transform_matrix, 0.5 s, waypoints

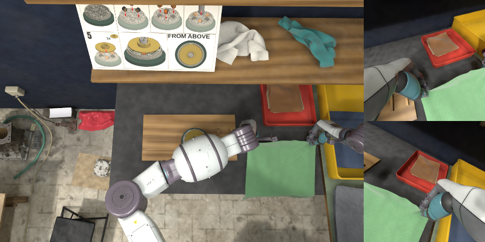R 767 -142 94, -36 8 -93, 92 18 -35, 0, tips 20 54 153, 33 64 155, 6 65 153. L 719 113 96, -27 -40 -87, -91 -18 37, 0, tips 20 -49 154, 31 -61 154, 5 -60 154. Base. Camera 458 383 1209, 25 5 -97, 19 -98 0
right matrix: -0.144 0.920 -0.365 0.767 0.980 0.184 0.077 -0.142 0.138 -0.346 -0.928 0.094; gripper: 0.000; thumb: 0.020 0.054 0.153; index: 0.033 0.064 0.155; middle: 0.006 0.065 0.153
left matrix: 0.305 -0.913 -0.272 0.719 -0.898 -0.180 -0.401 0.113 0.317 0.366 -0.875 0.096; gripper: 0.000; thumb: 0.020 -0.049 0.154; index: 0.031 -0.061 0.154; middle: 0.005 -0.060 0.154
base: 0.000 0.000 0.000

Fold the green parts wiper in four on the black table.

right matrix: -0.143 0.922 -0.360 0.791 0.980 0.182 0.077 -0.137 0.137 -0.342 -0.930 0.082; thumb: 0.023 0.074 0.144; index: 0.029 0.048 0.149; middle: 0.007 0.060 0.151
left matrix: 0.300 -0.920 -0.253 0.742 -0.899 -0.184 -0.398 0.118 0.320 0.347 -0.882 0.084; thumb: 0.024 -0.074 0.145; index: 0.029 -0.046 0.148; middle: 0.006 -0.053 0.150
